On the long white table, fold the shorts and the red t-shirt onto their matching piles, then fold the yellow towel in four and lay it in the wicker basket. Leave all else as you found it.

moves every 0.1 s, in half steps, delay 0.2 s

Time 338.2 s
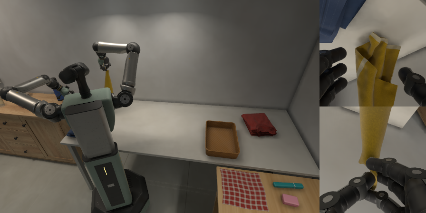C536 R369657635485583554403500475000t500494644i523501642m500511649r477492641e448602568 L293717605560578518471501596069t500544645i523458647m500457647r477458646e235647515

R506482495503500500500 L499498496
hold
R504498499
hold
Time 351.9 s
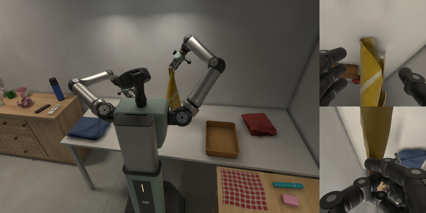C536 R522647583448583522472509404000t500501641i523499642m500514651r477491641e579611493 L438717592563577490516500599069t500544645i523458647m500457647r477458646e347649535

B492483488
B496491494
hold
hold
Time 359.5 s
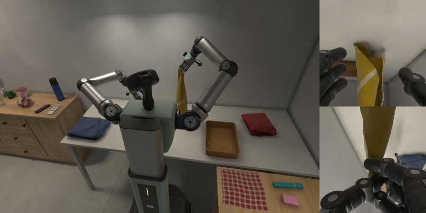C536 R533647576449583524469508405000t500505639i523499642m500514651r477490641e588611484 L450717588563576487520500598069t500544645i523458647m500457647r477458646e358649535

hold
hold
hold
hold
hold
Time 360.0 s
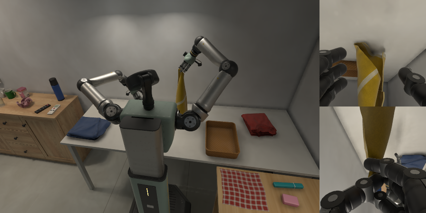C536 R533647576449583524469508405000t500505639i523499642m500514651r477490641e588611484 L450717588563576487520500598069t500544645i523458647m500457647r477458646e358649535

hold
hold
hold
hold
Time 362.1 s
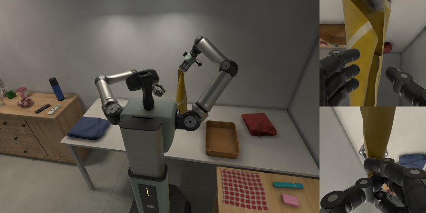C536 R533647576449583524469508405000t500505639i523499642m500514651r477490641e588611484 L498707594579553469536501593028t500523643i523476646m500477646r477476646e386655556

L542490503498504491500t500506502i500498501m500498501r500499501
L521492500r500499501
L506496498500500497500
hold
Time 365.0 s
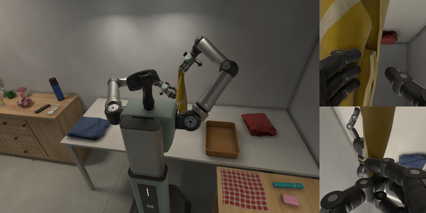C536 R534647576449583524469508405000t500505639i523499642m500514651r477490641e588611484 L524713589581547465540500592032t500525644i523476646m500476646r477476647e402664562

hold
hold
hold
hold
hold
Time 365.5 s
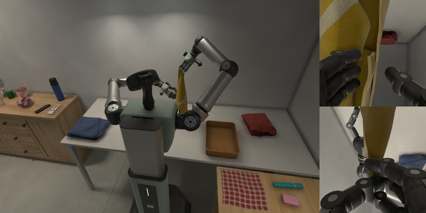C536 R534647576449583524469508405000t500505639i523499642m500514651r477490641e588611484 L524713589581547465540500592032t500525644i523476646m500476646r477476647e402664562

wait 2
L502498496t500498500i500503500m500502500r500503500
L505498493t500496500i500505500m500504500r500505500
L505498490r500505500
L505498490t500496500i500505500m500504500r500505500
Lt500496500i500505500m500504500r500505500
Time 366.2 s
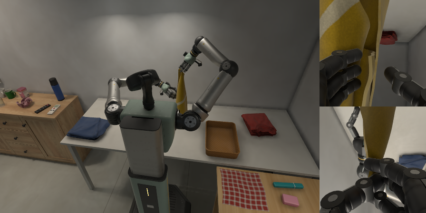C536 R534647576449583524469508405000t500505639i523499642m500514651r477490641e588611484 L524713588581547465539500592027t500523644i523479646m500479646r477479647e403664562

Li500505500m500504500r500505500
Lt500496500i500505500m500504500r500505500
Li500505500m500504500r500505500
Lt500496500i500505500m500504500r500505500
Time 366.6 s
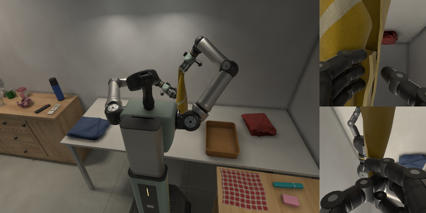C536 R534647576449583524469508405000t500505639i523499642m500514651r477490641e588611484 L525713588581547465540500592019t500519644i523485647m500483646r477485647e403664563

Lt500496500i500505500m500504500r500505500
Li500505500m500504501r500505500
Lt500496501i500505500m500504501r500506500
Lt500496501i500505500m500505500r500506500
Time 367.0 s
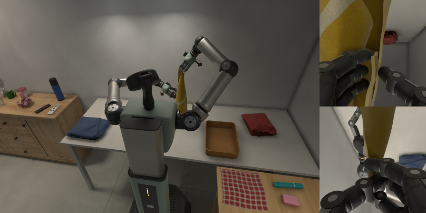C536 R534647576449583524469508405000t500505639i523499642m500514651r477490641e588611484 L525713588581547465540500592010t500515644i523491647m500488646r477491647e403664563

Lt500496501i500505500m500506500r500506500
Lt500495500i500505500m500506500r500505500
Lt500494500i500504500m500507500
Lt500493499m500508499
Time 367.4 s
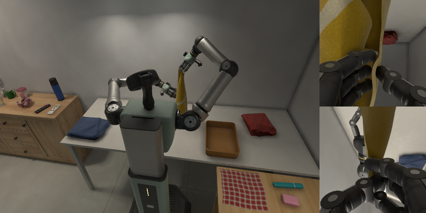C536 R534647576449583524469508405000t500505639i523499642m500514651r477490641e588611484 L525713588581547465540500592003t500512646i523496647m500492648r477497647e403664563

Lt500492497i500503499m500507497r500504498
Lt500483492i500508497m500512494r500508496
Lt500475486i500511494m500517492r500512494
Lt500474485i500510494m500518491r500511494
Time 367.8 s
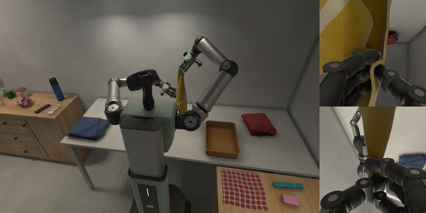C536 R534647576449583524469508405000t500505639i523499642m500514651r477490641e588611484 L525713588581547465540500592001t500511647i523500646m500493649r477500647e403664563

hold
Li500503499
Li500501500
R499496499500502500500 L493498501501498501500
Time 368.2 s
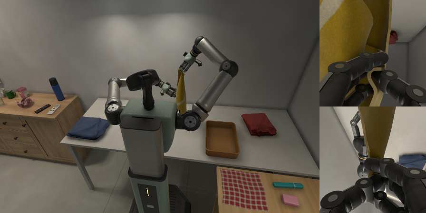C536 R534647576449583524469508405000t500505639i523499642m500514651r477490641e588611484 L525713588581547465540500592000t500508645i523510641m500491648r477505644e403664563

R499496501501508501500 L483494505505496503500
R498496504501514501500 L468488509509494508500
R499494508501520501500 L455480516512492511500
R499494511501524501500 L449474518515490511500m500520492
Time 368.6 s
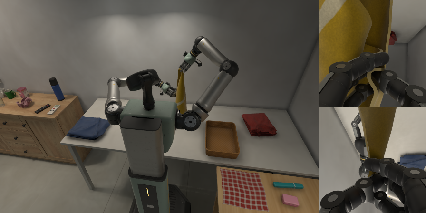C536 R534647577450582526465509407000t500505639i523499642m500514651r477490641e589612483 L523712589581549468538498593000t500507645i523511641m500491648r477505644e400661562

R499494511503526503500 L448474519516490512500
R501496510503526503500t500509495 L449472518516490512500r500505497e471452480
R502496511503526503500 L452470518516490512500
R501494510503524500500 L454468517516490512500t500478487
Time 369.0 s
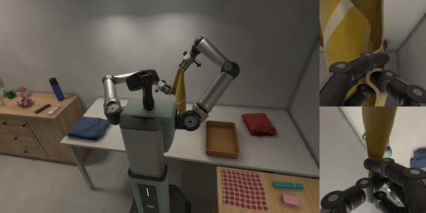C536 R534646580454581536448509415000t500505639i523499642m500514651r477490641e591613483 L512707594578559480531491594000t500507645i523511641m500491649r477507643e391652557

R499494511503524500500 L454464517516490512500
R498494513503526503500m500473488 L454462514516490512500
R501496513503526503500t500510494 L455460516516490512500
R501496510501524501500i500499500 L459458514516490512500
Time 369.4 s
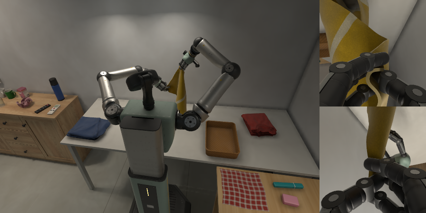C536 R534645583461580545433509426000t500506639i523499642m500514651r477490641e591613483 L501701598574568494525481595000t500506645i523511641m500490649r477507643e385643552

R499496511501526501500 L461456513516490512500
R501496513503526503500r500499499 L462454512516490512500
R501496513503524503500 L464454513513488512500
R499496511501524501500e484488506 L467454514515488514500
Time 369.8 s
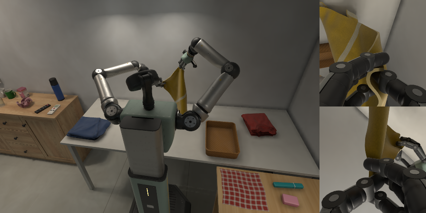C536 R535645587469579553420508441000t500506639i523498642m500514651r477490641e590613484 L492692602567574508520472594000t500506645i523511641m500490649r477507643e382636547

R499496511501526501500 L467452511516490512500
R499494511504526502500 L470450508516490512500
R499494511504526502500 L471446510516490512500e507460475
R502494511501524501500 L474446510516490512500e510460475
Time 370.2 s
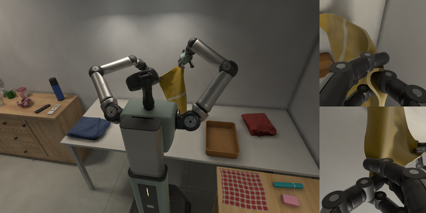C536 R535644590478577559410507457000t500506639i523498642m500514651r477489641e587610485 L484682606559578522515462591000t500506645i523511641m500490649r477507643e380628542

R503494513501524501500 L475444511516490512500e511462477
R501494513503526503500 L477446510516490512500e514464480
R501496513503526503500 L480444507516488512500e516464478
R501496510501524501500 L481444506515488511500e521466479
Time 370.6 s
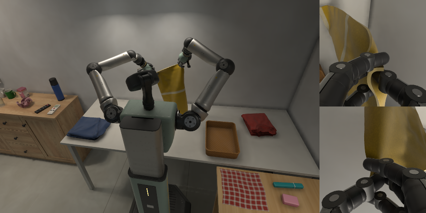C536 R536644594489576564403506475000t500506639i523498642m500515651r477489641e582608487 L479670609550579536513453587000t500506645i523511641m500490649r477507643e382619536

R502494511501526501500 L484442506515490511500
R502494511504526502500 L487442506516490512500
R503496513504524502500t500511493 L487442506516488512500
R505496512501524501500 L490442506515488511500
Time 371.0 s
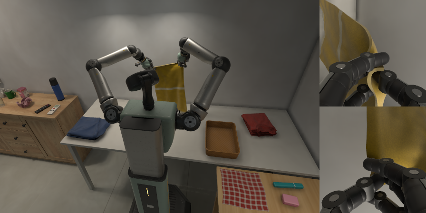C536 R536643597499575566400505494000t500505640i523498642m500515652r477489641e576606490 L475658611540578548511444582000t500506645i523511641m500490649r477507643e386612531

R504496510501524501500i500499500 L493446504515490511500
R504496507501522501500 L493452504514492509500
R505498506500516500500 L493462501509492508500
R505500503500510500500 L494476500505494503500
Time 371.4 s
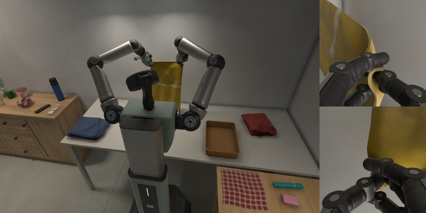C536 R536642600509574566401503511000t500505640i523497642m500516652r477489641e570604494 L473646613529575560510436576000t500506645i523511641m500490649r477506644e392606526

R507500499501506499500 L494490500
R506500498
hold
L496498498
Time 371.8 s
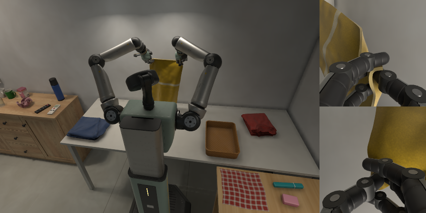C536 R536642601513574566401502517000t500505640i523497642m500516652r477489641e568604495 L473642614526573563510433574000t500506645i523511641m500490649r477504645e394604525

hold
L496498498
hold
hold
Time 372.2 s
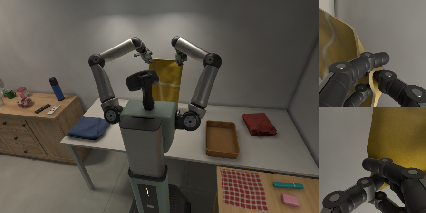C536 R536642601513574566401502517000t500505640i523497642m500516652r477489641e568604495 L473642614526573563510433574000t500506645i523511641m500490649r477504645e394604525

hold
hold
hold
hold
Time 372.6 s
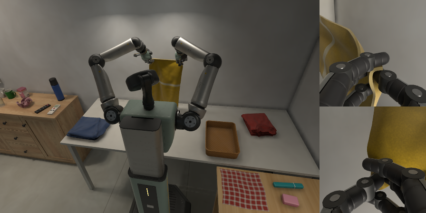C536 R536642601513574566401502517000t500505640i523497642m500516652r477489641e568604495 L473642614526573563510433574000t500506645i523511641m500490649r477504645e394604525

hold
hold
hold
hold
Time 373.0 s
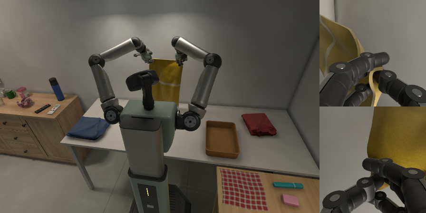C536 R536642601513574566401502517000t500505640i523497642m500516652r477489641e568604495 L473642614526573563510433574000t500506645i523511641m500490649r477504645e394604525

hold
hold
hold
hold
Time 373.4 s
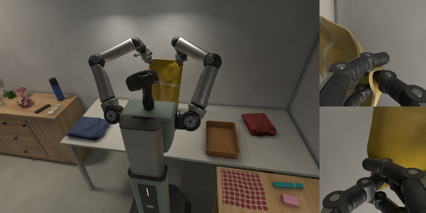C536 R536642601513574566401502517000t500505640i523497642m500516652r477489641e568604495 L473642614526573563510433574000t500506645i523511641m500490649r477504645e394604525

hold
hold
hold
hold
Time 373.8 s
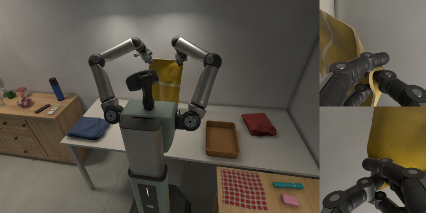C536 R536642601513574566401502517000t500506640i523497642m500516652r477489641e568604495 L473642614526573563510433574000t500506645i523511641m500490649r477504645e394604525

hold
hold
hold
hold
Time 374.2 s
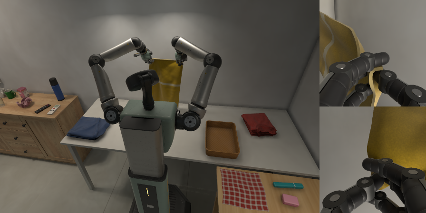C536 R536642601513574566401502517000t500506640i523497642m500516652r477489641e568604495 L473642614526573563510433574000t500506645i523511641m500490649r477504645e394604525

hold
hold
hold
hold
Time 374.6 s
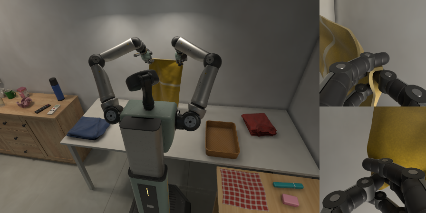C536 R536642601513574566401502517000t500506640i523497642m500516652r477489641e568604495 L473642614526573563510433574000t500506645i523511641m500490649r477504645e394604525

hold
hold
hold
hold
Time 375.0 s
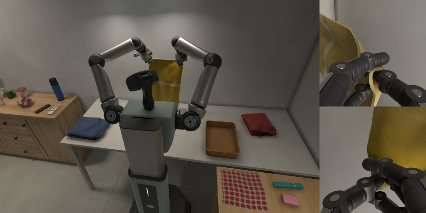C536 R536642601513574566401502517000t500506640i523497642m500516652r477489641e568604495 L473642614526573563510433574000t500506645i523511641m500490649r477504645e394604525

hold
hold
hold
hold
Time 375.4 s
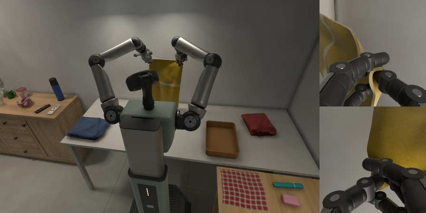C536 R536642601513574566401502517000t500506640i523497642m500516652r477489641e568604495 L473642614526573563510433574000t500506645i523511641m500490649r477504645e394604525

R508506509 L499506511500498500500
R509510522 L503514524501498501500
R511518533e484508525 L506524534500498503500e523506520
R510520539e484510527 L508532539500498503500e526508523
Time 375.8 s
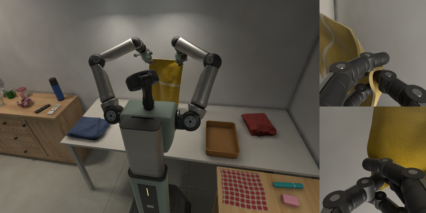C536 R536642603513574566401502517000t500506640i523497642m500516652r477489641e567604496 L473643615525573563510433574000t500506645i523511641m500490649r477504645e396604527

R508522533e488512526 L506532534501498501500e523510523
R507520523 L504530526501498501500e519512521
R506520510500500500500 L502528511500498503500e513510518
R504520499497500500500 L501526499
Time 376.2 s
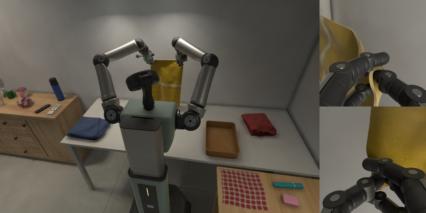C536 R537647611513574566401502517000t500506640i523497642m500516652r477489641e565606501 L475649623522574564511433574000t500506645i523511641m500490649r477504644e401606530

R501520486496500501500 L498526486499500501500
R497522473494500500500 L493526477496500501500
R497522463494500500500 L491524465493500501500
R494520457494500502500 L491522457493500501500
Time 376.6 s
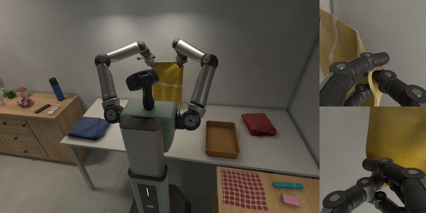C536 R537651611513576564401502517000t500506640i523497642m500515652r477489641e566607501 L475655623520575563512434574000t500506645i523511641m500490649r477505644e400607531

R493520450493500501500 L490522450494500500500
R494522444493500501500 L491522447494500500500
R492524446493500501500e511492477 L488522447493500501500
R493524447493500501500e505484472 L488524450493500501500
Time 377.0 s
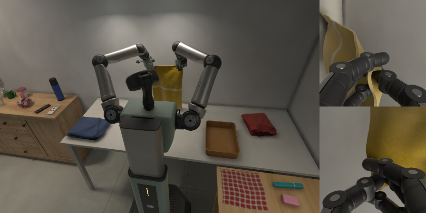C536 R535656601512578561401502517000t500506640i523497642m500515652r477489641e571607498 L473660614520578560513438577000t500506645i523511641m500490649r477505644e395607530

R493524450493500501500e506490479 L490524453493500501500
R493524456493500501500 L491524457492500499500
R495526459490500501500 L491528460490500501500
R497526460489500502500 L491528460490500501500
